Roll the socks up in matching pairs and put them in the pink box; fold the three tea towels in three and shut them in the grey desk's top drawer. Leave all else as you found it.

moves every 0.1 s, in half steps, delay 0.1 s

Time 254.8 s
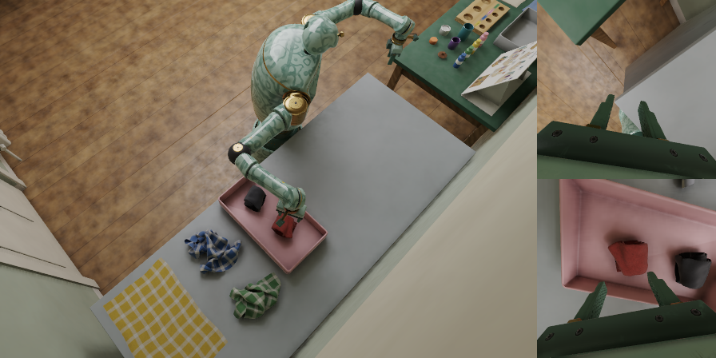C566 R529847366500600498404500529070e474801413 L662850578501600500486500401042e617810633

R589496557498466500496e527508474 L489494479499502498500
R587494557496466499500e534504469 L487494478499502496500
R587496557498466500500e542504465 L487494478499502496500
R588496559499466498500 L489494479
R589496557499464498495 L489494479500504498500
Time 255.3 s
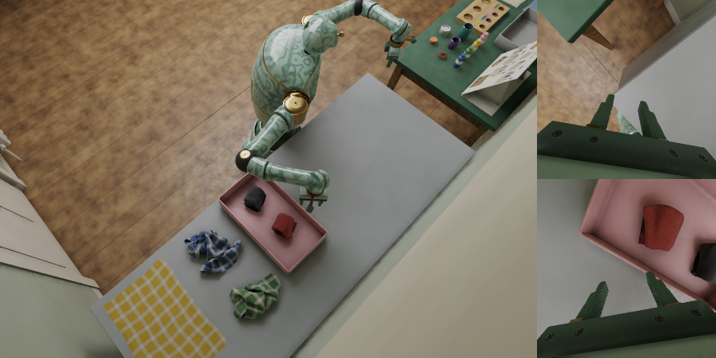C566 R550846379500600496400500502066e481802407 L660849573504600499484500401042e617809632

R589494557498464500500 L489496479500504498500
R589494557498466500500 L486496480499502498500
R588496559499466498500 L489494479499502498500
R586496559499466498496 L487494478499502496500
R587496557498466500500 L487494478
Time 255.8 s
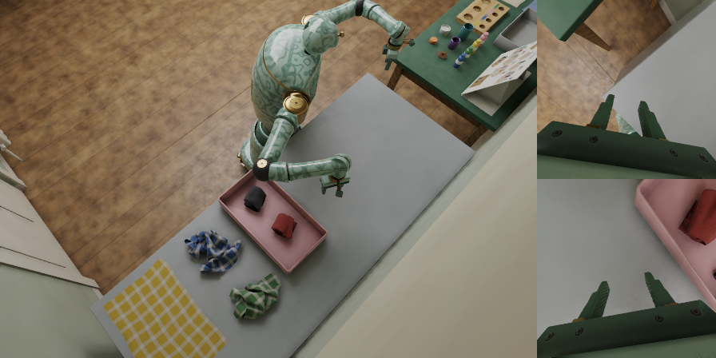C566 R575845396503600494405500468057e502801395 L656847567506600499482500402042e619808630

R589494557496466499497 L489494479499502498500
R589494557497464497500 L489494479500504498500
R582496561499464498500 L487494478501502496500
R565498570499468498500 L485496478499502496500
R552498581497470495500e575500496 L485496476497500495500
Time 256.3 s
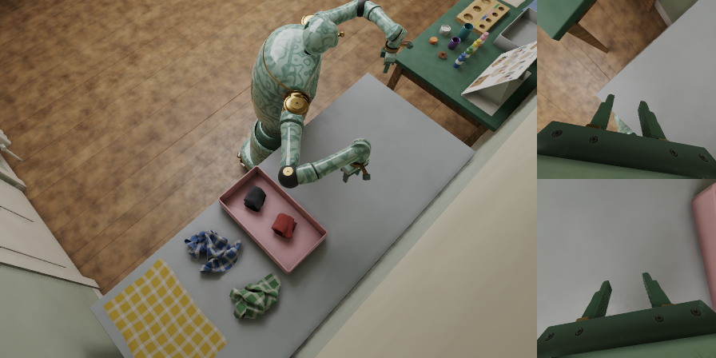C566 R596844412505600493419500441054e527803390 L653846561509600498480500402042e621807627

R547498586498468493500 L485496476499500496500
R547498586498468493496 L483494475499500496500
R547500586499470496500 L485496476499500496500
R547498586499470496496 L485496476499500496500
R547498586499468496500 L485496476499500496500
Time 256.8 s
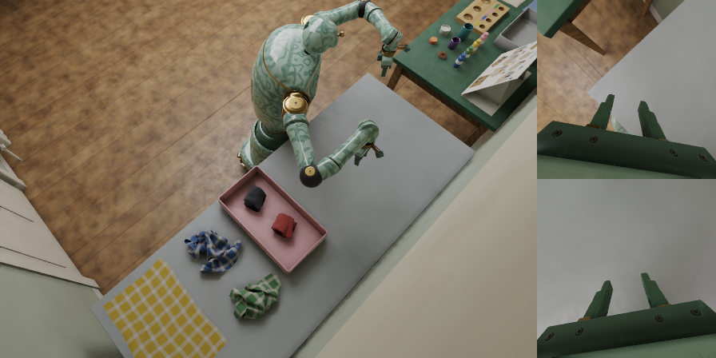C566 R607844432511599492436501423049e544803391 L650845555513599498480500402042e622806625

R545500585497468495500 L483494475499500496500
R547500586497470495500 L483494475497500495500
R547498586499470496497 L485496476497500495503e508504483
R547498586499468496500 L486496474499500496500
R545498583497468495500 L484496473499500496500
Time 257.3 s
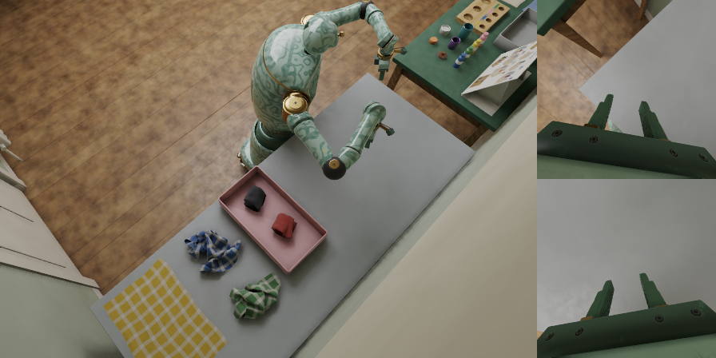C566 R620844454516598494460500408046e567803399 L646845549517598496480500402045e624805621

R547498586498470493500 L483494475499500496500
R539498574500474494500 L486496480499502496500
R520500542500484498500 L493498488
hold
R500498500
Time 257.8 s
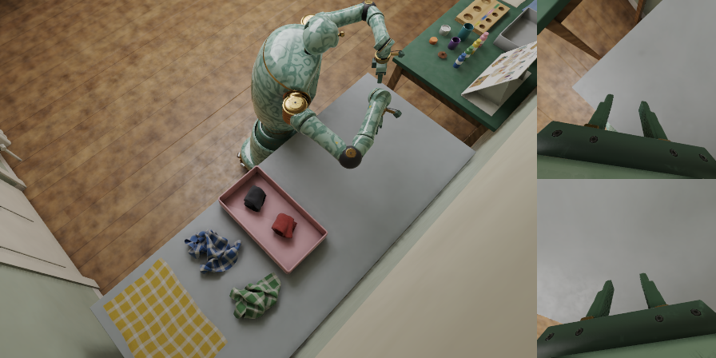C566 R629844471520598496481500402046e583802410 L643844544520598496480500402045e626804617

hold
L500498502 B499499498
B493497490
B484494477
B474490463
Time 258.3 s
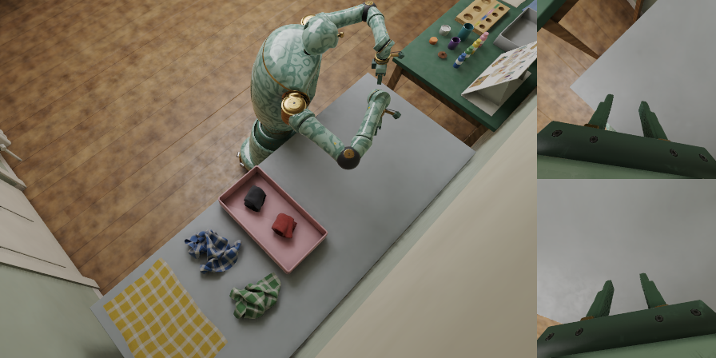C566 R624844467520598495477500403046e576802407 L641844540520598495477500403045e625804613

B465487451
B457485441
B451483432
R496498501 B446482425
B443481422
